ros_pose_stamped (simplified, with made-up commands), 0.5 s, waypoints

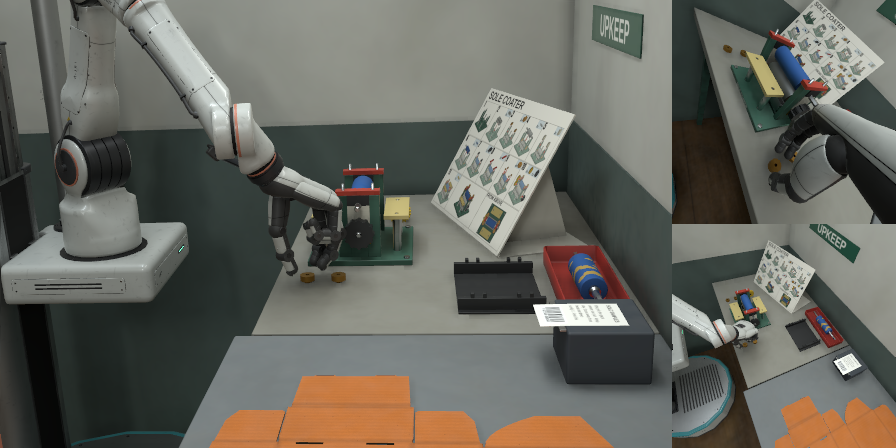R 483 -136 41, 0 0 -100, 78 62 0, 35, tips 21 38 177, 34 94 178, 9 94 178, -14 57 94, -30 56 85. Base. Camera 669 -1569 532, -9 96 -28, 100 8 -5
pose: {position: {x: 0.4827, y: -0.1362, z: 0.0412}, orientation: {x: 0.434, y: 0.901, z: -0.002, w: 0.001}}
gripper: {position: 0.0351}
thumb: {thumb_x: 0.0213, thumb_y: 0.0377, thumb_z: 0.1768}
index: {index_x: 0.0338, index_y: 0.0939, index_z: 0.1781}
middle: {middle_x: 0.0090, middle_y: 0.0944, middle_z: 0.1781}
ring: {ring_x: -0.0144, ring_y: 0.0574, ring_z: 0.0937}
little: {little_x: -0.0300, little_y: 0.0555, little_z: 0.0847}
base: {forward: 0.0000, left: 0.0000, turn_left: 0.000}

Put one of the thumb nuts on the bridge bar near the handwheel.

pose: {position: {x: 0.4828, y: -0.1353, z: 0.0231}, orientation: {x: 0.431, y: 0.902, z: -0.002, w: 0.001}}
gripper: {position: 0.0349}
thumb: {thumb_x: 0.0213, thumb_y: 0.0378, thumb_z: 0.1769}
index: {index_x: 0.0338, index_y: 0.0939, index_z: 0.1782}
middle: {middle_x: 0.0090, middle_y: 0.0943, middle_z: 0.1782}
ring: {ring_x: -0.0147, ring_y: 0.0575, ring_z: 0.0937}
little: {little_x: -0.0302, little_y: 0.0556, little_z: 0.0853}
base: {forward: 0.0000, left: -0.0001, turn_left: 0.000}
